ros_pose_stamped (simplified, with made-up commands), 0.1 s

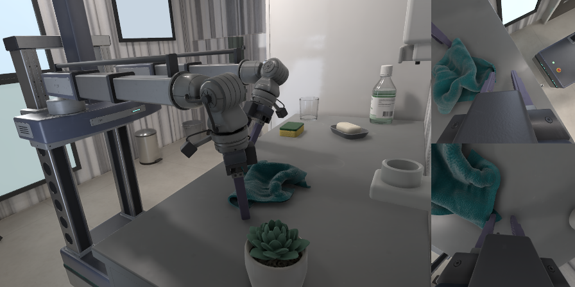R 884 -298 874, 7 9 -99, 57 -82 -3, 33. L 776 -109 912, -22 -51 -83, -91 41 0, 36. Camera 1125 -721 1183, -54 77 -32, 83 55 -8
right_pose: {position: {x: 0.8835, y: -0.2975, z: 0.8742}, orientation: {x: -0.952, y: -0.300, z: -0.050, w: 0.034}}
right_gripper: {position: 0.0330}
left_pose: {position: {x: 0.7756, y: -0.1090, z: 0.9120}, orientation: {x: 0.519, y: -0.804, z: 0.158, w: 0.241}}
left_gripper: {position: 0.0359}

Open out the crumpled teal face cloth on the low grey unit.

right_pose: {position: {x: 0.8838, y: -0.2951, z: 0.8736}, orientation: {x: -0.952, y: -0.300, z: -0.054, w: 0.030}}
right_gripper: {position: 0.0180}
left_pose: {position: {x: 0.7766, y: -0.1092, z: 0.9111}, orientation: {x: 0.520, y: -0.804, z: 0.158, w: 0.241}}
